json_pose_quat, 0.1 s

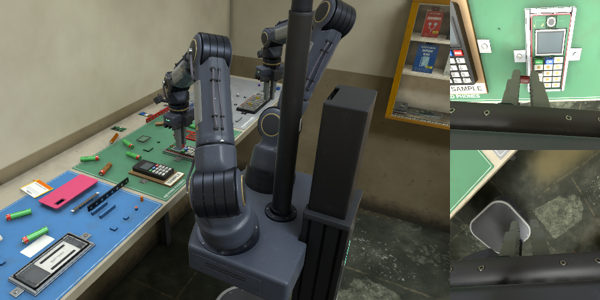R 201 -470 1024, 0 0 -100, -57 -82 0, 15. L 402 -152 923, 0 1 -100, -12 -99 0, 13. Base. Camera -263 790 1535, 40 -77 -49, -89 -46 1
{"right": {"position": [0.201, -0.470, 1.024], "rotation": [0.002, -0.954, 0.300, 0.000], "gripper": 0.015}, "left": {"position": [0.402, -0.152, 0.923], "rotation": [0.003, -0.998, 0.061, 0.000], "gripper": 0.013}, "base": [0.000, 0.000, 0.000]}

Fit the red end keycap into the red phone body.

{"left": {"position": [0.412, -0.199, 0.911], "rotation": [-0.001, -1.000, 0.006, 0.002], "gripper": 0.011}}
